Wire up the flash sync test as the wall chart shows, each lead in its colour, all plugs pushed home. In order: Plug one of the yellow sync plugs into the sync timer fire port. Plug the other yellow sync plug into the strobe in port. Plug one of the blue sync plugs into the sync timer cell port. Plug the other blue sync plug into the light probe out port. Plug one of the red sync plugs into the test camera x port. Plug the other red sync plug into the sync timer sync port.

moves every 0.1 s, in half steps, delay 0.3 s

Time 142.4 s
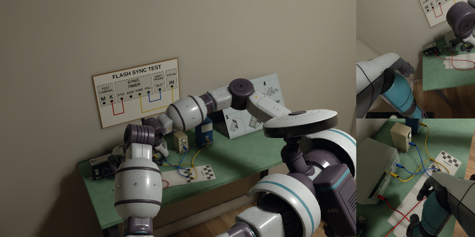C530 R454761597442581502576553538025t524526635i525589635m509554593e565689625 L445709513500600500572500431119t522514652i530370654m506370654e469720401

R510478476
hold
hold
hold
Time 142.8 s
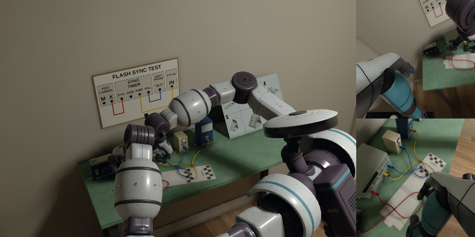C530 R459750585442581502576553538026t524526633i525591635m509554593e567679622 L445709513500600500572500431119t522514652i530370654m506370654e469720401

hold
hold
R499498497
hold
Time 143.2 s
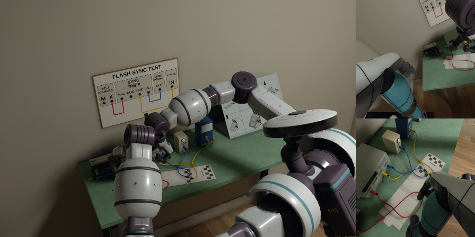C530 R459749585442582502576553537026t524526633i525591635m509554593e567679622 L445709513500600500572500431119t522514652i530370654m506370654e469720401

hold
hold
hold
hold
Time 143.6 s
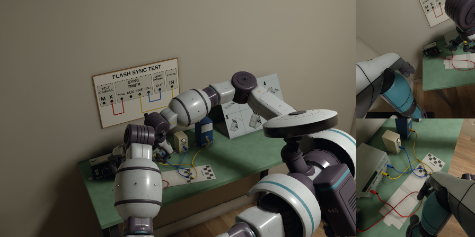C530 R459749585442582502576553538026t524526633i525591635m509554593e567679621 L445709513500600500572500431119t522514652i530370654m506370654e469720401

hold
hold
hold
hold
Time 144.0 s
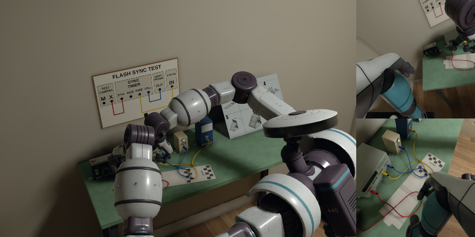C530 R459749585442582502576553538026t524526633i525591635m509554593e567679621 L445709513500600500572500431119t522514652i530370654m506370654e469720401

hold
hold
hold
hold
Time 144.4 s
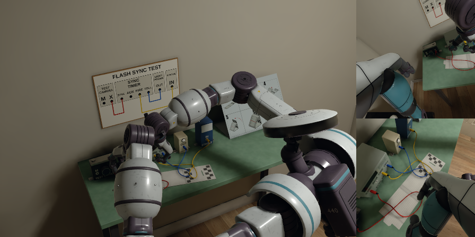C530 R459749585442582501576553538026t524526633i525591635m509554593e567679621 L445709513500600500572500431119t522514652i530370654m506370654e469720401

done
